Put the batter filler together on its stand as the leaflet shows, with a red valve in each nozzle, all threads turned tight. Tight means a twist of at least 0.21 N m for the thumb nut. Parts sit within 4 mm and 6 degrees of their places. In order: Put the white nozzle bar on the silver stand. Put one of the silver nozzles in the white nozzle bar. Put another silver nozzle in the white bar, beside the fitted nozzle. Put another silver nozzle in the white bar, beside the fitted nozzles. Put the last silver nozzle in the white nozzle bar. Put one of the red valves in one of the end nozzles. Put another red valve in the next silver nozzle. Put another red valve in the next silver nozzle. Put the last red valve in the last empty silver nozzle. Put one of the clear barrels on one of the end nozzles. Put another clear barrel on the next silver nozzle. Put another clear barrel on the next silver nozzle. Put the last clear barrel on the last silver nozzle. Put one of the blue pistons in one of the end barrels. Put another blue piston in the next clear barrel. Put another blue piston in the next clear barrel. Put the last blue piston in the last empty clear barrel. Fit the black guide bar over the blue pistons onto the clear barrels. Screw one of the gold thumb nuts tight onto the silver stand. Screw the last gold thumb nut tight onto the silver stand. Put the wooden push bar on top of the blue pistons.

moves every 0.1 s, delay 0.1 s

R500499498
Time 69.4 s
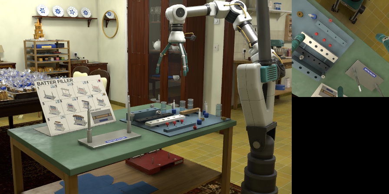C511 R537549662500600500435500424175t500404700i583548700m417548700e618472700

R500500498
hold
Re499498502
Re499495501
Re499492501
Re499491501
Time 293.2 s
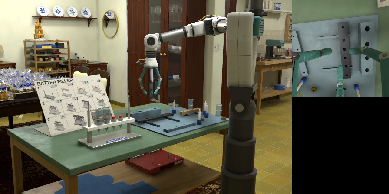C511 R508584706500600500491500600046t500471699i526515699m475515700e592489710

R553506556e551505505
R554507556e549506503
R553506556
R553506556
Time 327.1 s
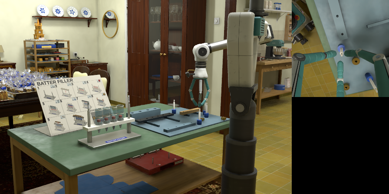C511 R573597692500600500509500600021t500483699i515509700m486508699e658501701

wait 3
R500499499
hold
hold
R500499498
hold
hold
R502507501
R504514503
R505521504
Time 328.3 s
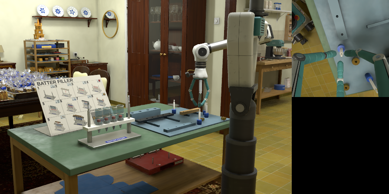C511 R572597692500600500509500600021t500483699i515509700m486508699e657501702

R503523502
R502524500
R501523499
R501516498
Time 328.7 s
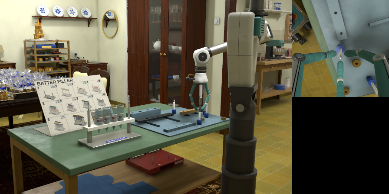C511 R573605693500600500509500600021t500483699i515509700m486508699e656500702

hold
hold
Rt500502500i497498500m502499500
Rt500504500i495497500m504498500
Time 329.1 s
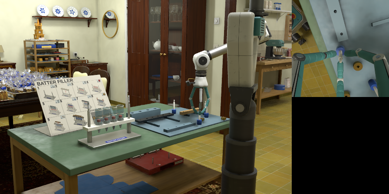C511 R574609693500600500509500600021t500483699i515509700m486508699e654500703

R500499499t500504500
Rt500504500i495497500m504498500
Rt500504500i495497500m503498500
Rt500504500i495497500m503498500
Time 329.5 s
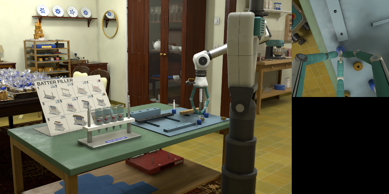C511 R574609693500600500509500600011t500487699i510506700m490506699e654500703

Rt500505500i499500499m499500500
Rt500502499i495497498m504498499
Rt500506497i490494495m509495496
Rt500506497i488492495m512493495
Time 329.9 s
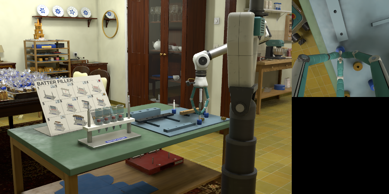C511 R574609693500600500509500600007t500491700i508505700m490506700e654500703

Rm511494496
R501496498t500507498i489494496m510495496
R501492498i490494496
R501484498
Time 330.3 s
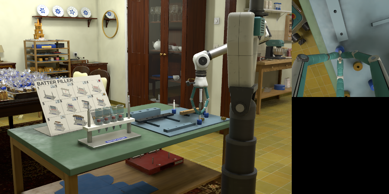C511 R574609693500600500509500600005t500491699i507504699m491505699e654500703

R500479499
R500481499
hold
hold
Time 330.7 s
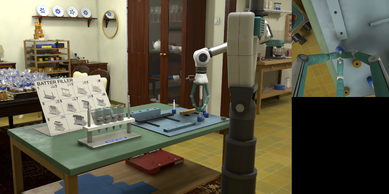C511 R574604693500600500509500600005t500491699i507504699m491505699e657500702

hold
hold
R490485493
R479474487
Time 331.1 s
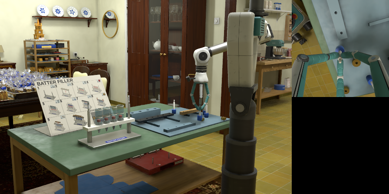C511 R574603693500600500509500600005t500491699i507504699m491505699e657500702

R462468477
R449471470
R441475465e430486525
R437477463e422483520
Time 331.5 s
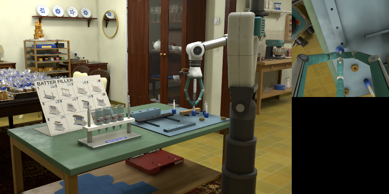C511 R562594687500600500509500600005t500491699i507504699m491505699e648499706

R436477462e421482516
R436477462e419481509
R436477461
R436478462
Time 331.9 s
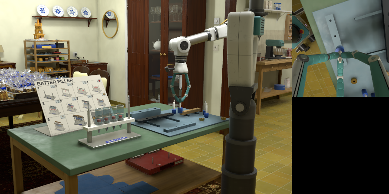C511 R542587675500600501509499600005t500491699i507504699m491505699e621493712

R436477462
R436478462
R437478461
R437478461e432487480
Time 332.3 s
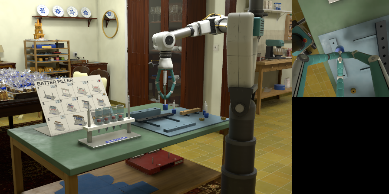C511 R521581664500600501509499600005t500491699i507504699m491505699e596487711

R437478461
R436477462
R436478462
R436477462
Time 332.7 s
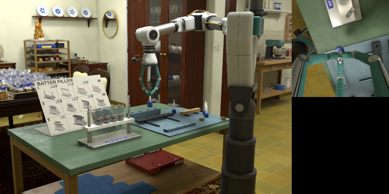C511 R501574653501600501509499600005t500491699i507504699m491505699e573483704

R436477462
R436477461
R436478462e448493456
R437478462
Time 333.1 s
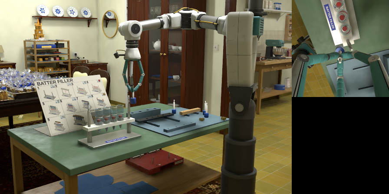C511 R480567641501600500509500600005t500491699i507504699m491505699e554481692

R437478462
R437477462
R437478462
R439481463501500502500
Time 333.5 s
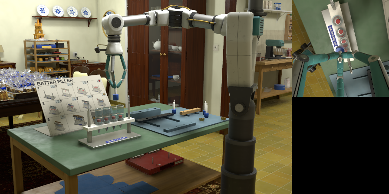C511 R460561630501600500509500600005t500491699i507504699m491505699e538480676

R451497469
R465515477i489495496m511496496
R481528488
R492530495
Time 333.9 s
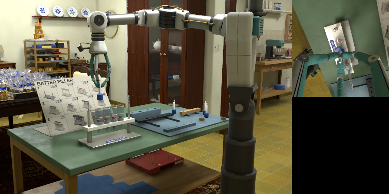C511 R444561621500600501509499600005t500491699i507504699m492505699e527482658

R498521498
R500511499
hold
hold
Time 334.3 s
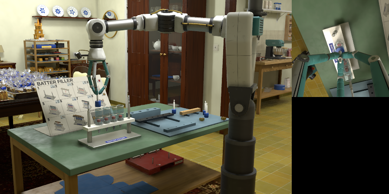C511 R443568620499600501509499600005t500491699i507504700m492505699e525486656

hold
R501499498
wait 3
R502499498
Rm510494496
hold
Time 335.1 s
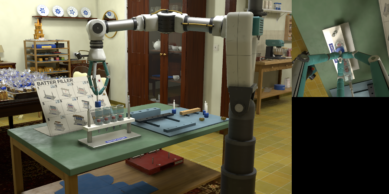C511 R443568620499600501509499600005t500491699i507504700m492505699e525487656

hold
R502500498t500504498i492496497m507497497
R502502497501500500500
R503504497
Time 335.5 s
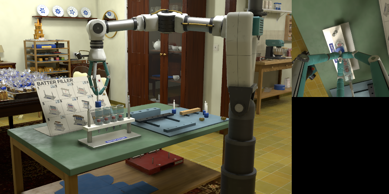C511 R443568620499600501509499600005t500491699i507504700m491505699e525487656

R503505497t500504499
R502507498
R501510499
R501516499
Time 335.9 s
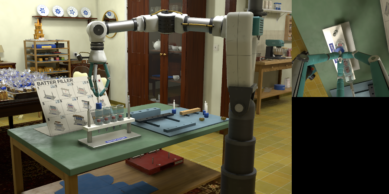C511 R444570620499600502509498600006t500490699i507504700m491505699e525487656

R501522498
R501526498500500501500
R501526498
R501521499
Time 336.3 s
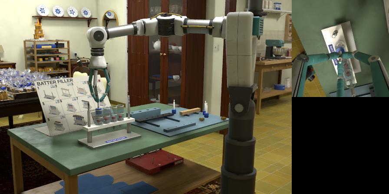C511 R444577620499600502509498600006t500490699i507504700m491505699e525491656

R501516499
hold
hold
hold
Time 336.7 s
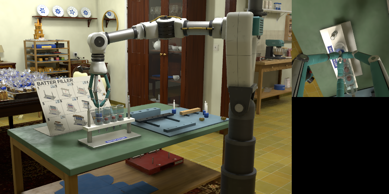C511 R444582620498600502509499600006t500490699i507504700m491505699e525494657

hold
Rt500503499i494497498m506497498
Rt500501500i498499500m502499500
Rt500499500i501500500m499500500
Rt500499500i501501500m499501500
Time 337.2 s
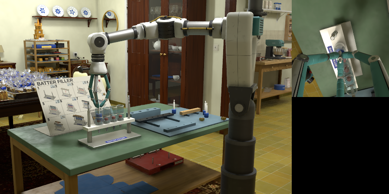C511 R444582620498600502509499600007t500490699i507505700m491505699e525494657

Rt500498500i502501500m498501500
Rt500497500i502501500m498501500
Rt500495500i505503500m496503500
Ri506503499m497502500
Rt500497500
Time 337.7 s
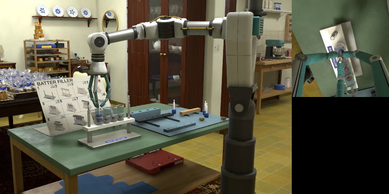C511 R444582620498600502509499600014t500486699i510506700m488507699e525494657

Ri502501500m499500500
R501497498m499500500
R501486498
R501472499
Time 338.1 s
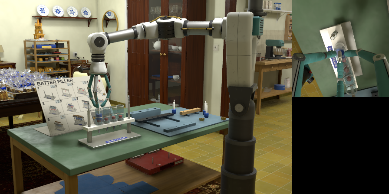C511 R444582620498600502509499600021t500483699i515509700m485508699e525494657

R505463505
R511463513
R523477529
R533490544
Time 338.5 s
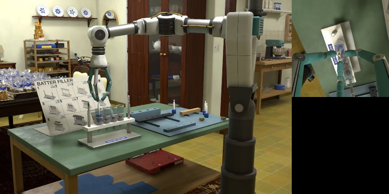C511 R445573621498600502509499600021t500483699i515509700m485508699e526489659

R541502555500500499500e536493554
R544506559
R546508559
R545508559
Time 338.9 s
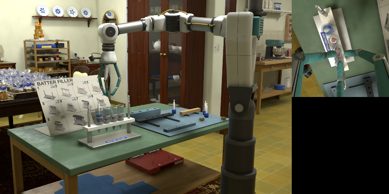C511 R456572637498600502509498600021t500483699i515509700m485508699e536485675

R545508559
R545508560
R545508559500500499500
R545507559
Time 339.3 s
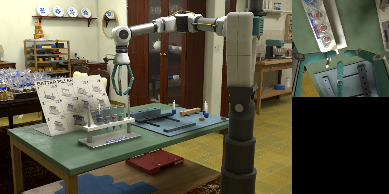C511 R470575656498600502509499600021t500483699i515509700m485508699e551486690

R545507559e553503533
R545508559e552502529
R545508559
R546508559500500499500
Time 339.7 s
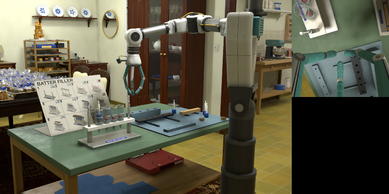C511 R484578675498600501509499600021t500483699i515509700m485508699e568487702

R545508559
R545508560
R545508560
R545508560
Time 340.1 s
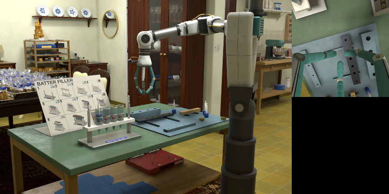C511 R498580694499600501509499600021t500483699i515509700m485508699e585489709

R545508560e546506509
R545508560500500499500
R545507560
R545507559
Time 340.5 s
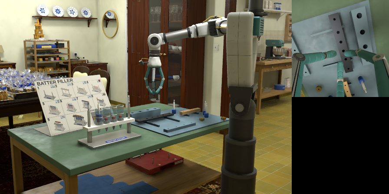C511 R512584714499600501509499600021t500483699i515509700m485508699e600491712

R545508559
R545507559
R545507560
R545508559
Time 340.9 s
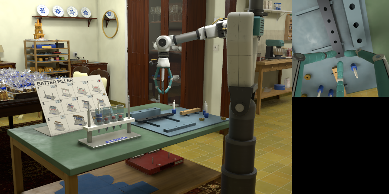C511 R526586733500600500509500600021t500483699i515509700m485508699e611493713

R542512555e515506501
R537517547
R525522532
R514524517
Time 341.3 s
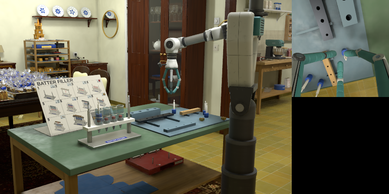C511 R539590751500600500509500600021t500483699i515509700m485508699e618495713

R506518506
R502510500
hold
R500499497500500500500
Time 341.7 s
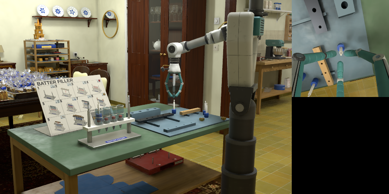C511 R543597756500600500509500600021t500483699i515509700m485508699e618497713

hold
R500498498
hold
R501500499
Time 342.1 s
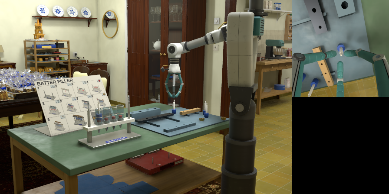C511 R543597756500600500509500600021t500483699i515509700m485508699e617497713

R502506500
R504513502
R504519502
R503522501
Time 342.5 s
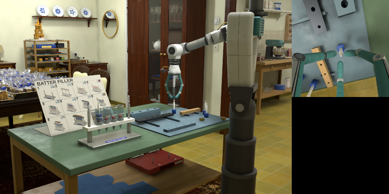C511 R543600756500600500509500600021t500483699i515509700m485508699e617498713

R501523500
R501522499
R501516499
hold
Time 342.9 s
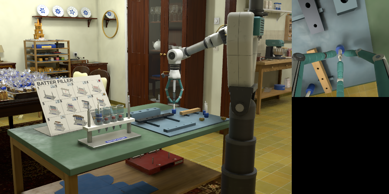C511 R544607757500600500509500600021t500483699i515509700m485508699e615501713

hold
Rt500502500i497498500m502499500
Rt500504500i495497500m504498500
hold
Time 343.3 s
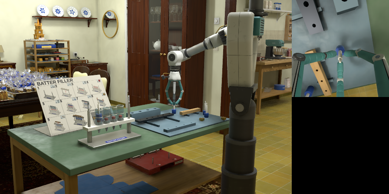C511 R544609757500600500509500600019t500484699i513508700m486508699e614502713

Rt500504500i495497500m504498500
Rt500504500i495497500m504498500
Rt500504500i495497500m504498500
Rt500500501i499500499m504498500
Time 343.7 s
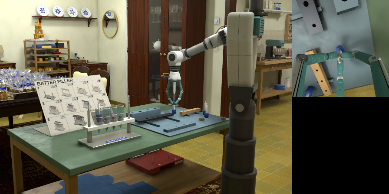C511 R544609757500600500509500600008t500489699i508504700m490506700e614502713

Rt500502499i495497497m504498498
Rt500507497i490494495m509495496
Rm508495496
Rt500505498i493496498m506496498
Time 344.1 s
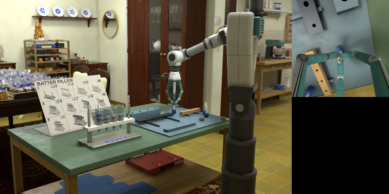C511 R544609757500600500509500600005t500490699i507504699m492505699e614502713

R500495498
R500491498
R500483498m506496497
R501478498
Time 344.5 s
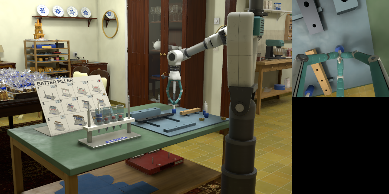C511 R544608757500600500509500600006t500490699i507504699m492505699e615501713

R501480498
Rt500506498i493495497m507496497
hold
hold
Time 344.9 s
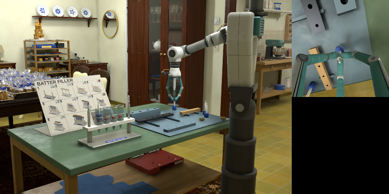C511 R544603757500600500509500600006t500490699i507504699m492505699e616500713

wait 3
R500497498
Ri492494497m507495497
Rt500507498m507494497
hold
